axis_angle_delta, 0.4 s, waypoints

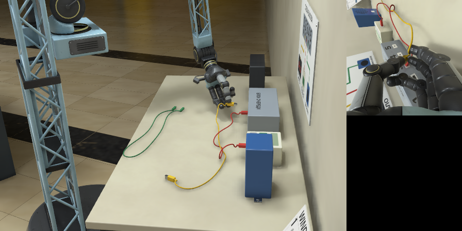R 617 -281 869, -4 -85 -52, 16 51 -85, 5, tips 0 -10 173, 30 17 179, 0 19 179, -30 -26 137. Base. Camera -224 -1783 1579, 33 85 -41, 92 -39 -5

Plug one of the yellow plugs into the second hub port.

position: 2.7 0.8 -1.3; rotation: -0.53 0.22 0.82 7.9; gripper: 0.0; thumb: 0.0 1.9 -1.0; index: 0.0 -0.2 -0.1; middle: 0.0 -2.7 -1.2; ring: 0.0 0.0 0.0
base: 0.0 0.0 0.0
